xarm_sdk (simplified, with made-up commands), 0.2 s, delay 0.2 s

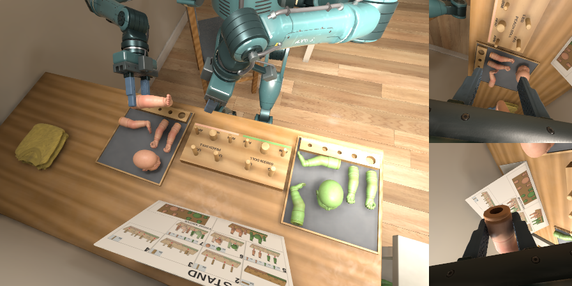R 567 -169 284, 82 28 -51, -57 26 -78, 35. L 522 30 317, -5 -36 -93, 100 4 -7, 56. Base. Camera 832 176 755, -39 -21 -90, -32 95 -8
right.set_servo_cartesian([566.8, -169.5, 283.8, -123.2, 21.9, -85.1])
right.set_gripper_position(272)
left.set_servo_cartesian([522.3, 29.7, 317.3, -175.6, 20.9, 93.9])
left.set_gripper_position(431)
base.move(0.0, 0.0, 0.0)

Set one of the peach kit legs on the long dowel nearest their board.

right.set_servo_cartesian([546.1, -105.6, 316.7, -108.2, 25.9, -80.0])
right.set_gripper_position(1)
left.set_servo_cartesian([533.2, -20.3, 370.3, -169.7, 27.7, 105.7])
